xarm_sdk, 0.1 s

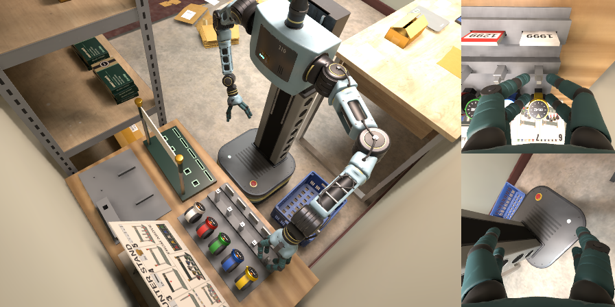R 63 -168 563, 6 61 -79, 63 -64 -45, 112, tips 19 -66 131, 19 66 131, -19 66 131, -19 -66 131. L 568 532 918, 42 1 -91, -2 100 0, 23, tips 19 20 131, 19 -20 131, -19 -20 131, -19 20 131. Base. Camera 860 562 1880, -39 -36 -85, -78 62 9
right.set_servo_cartesian([62.9, -167.6, 562.6, -150.5, -24.6, 31.1])
right.set_gripper_position(850)
right.move_thumb(18.6, -66.0, 131.1)
right.move_index(18.6, 65.9, 131.1)
right.move_middle(-18.6, 65.9, 131.1)
right.move_ring(-18.6, -65.9, 131.1)
left.set_servo_cartesian([568.2, 531.6, 918.1, 179.8, 24.9, -179.1])
left.set_gripper_position(177)
left.move_thumb(18.8, 19.5, 131.0)
left.move_index(18.6, -19.9, 130.9)
left.move_middle(-18.6, -20.0, 130.9)
left.move_ring(-18.6, 20.1, 130.7)
base.move(0.0, 0.0, 0.0)

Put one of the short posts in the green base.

right.set_servo_cartesian([63.1, -167.4, 562.5, -150.6, -24.7, 31.2])
right.move_thumb(18.6, -65.8, 131.2)
right.move_index(18.6, 65.7, 131.2)
right.move_middle(-18.6, 65.7, 131.2)
right.move_ring(-18.6, -65.7, 131.2)
left.set_servo_cartesian([576.9, 532.1, 901.9, 179.8, 24.9, -179.1])
left.set_gripper_position(113)
left.move_thumb(18.8, 14.5, 128.9)
left.move_index(18.6, -12.9, 128.9)
left.move_middle(-18.6, -13.0, 128.9)
left.move_ring(-18.6, 14.1, 128.7)
base.move(0.2, 0.0, 0.0)
